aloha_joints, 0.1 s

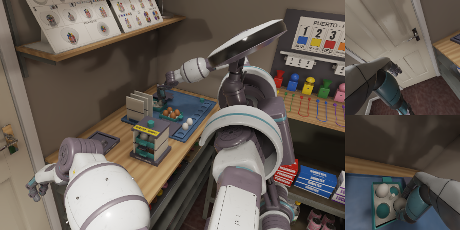R joints -40 97 35 90 51 -45 80, 630 -765 50, 0 -1 -100, 66 -75 1, 23, tips 22 27 153, 23 85 155, 9 55 78. L joints 84 94 -53 133 70 -65 45, 547 417 304, 1 0 -100, -100 -1 -1, 119, tips 22 14 152, 30 -130 154, 6 -130 154. Torso joints 470. Base. Camera 99 837 931, 23 -83 -51, -95 -29 5
[1.463, 1.649, -0.932, 2.324, 1.228, -1.134, 0.786, 1.00, 0.022, 0.014, 0.152, 0.030, -0.130, 0.154, 0.006, -0.130, 0.154, -0.698, 1.695, 0.617, 1.566, 0.882, -0.792, 1.388, 0.19, 0.022, 0.027, 0.153, 0.023, 0.085, 0.155, 0.009, 0.055, 0.078, 0.470, 0.000, 0.000, 0.000]

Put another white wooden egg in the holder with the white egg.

[1.463, 1.651, -0.932, 2.326, 1.229, -1.133, 0.786, 1.00, 0.022, 0.014, 0.152, 0.030, -0.130, 0.154, 0.006, -0.130, 0.154, -0.652, 1.664, 0.629, 1.591, 0.893, -0.839, 1.340, 0.21, 0.022, 0.025, 0.153, 0.023, 0.085, 0.155, 0.009, 0.055, 0.079, 0.470, 0.000, 0.000, 0.000]
